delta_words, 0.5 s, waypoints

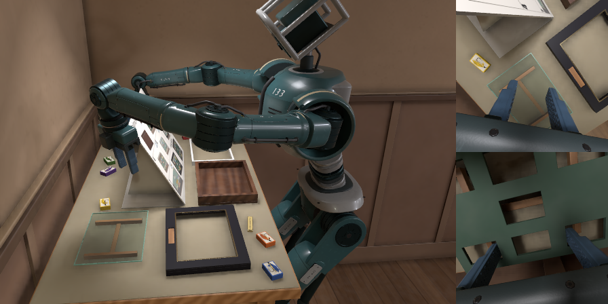R -355 601 1621, -1 100 2, -99 0 -13, 95. L -259 463 967, 14 98 15, 74 0 -67, 43. Base. Camera 648, 1 40 92, 100 -2 0

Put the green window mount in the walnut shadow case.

R right 27 up 102 away 12 tipaway 3 cw 1 tipleft 1 close 10 L left 64 down 68 away 50 tipaway 9 ccw 35 tipright 4 B500500500
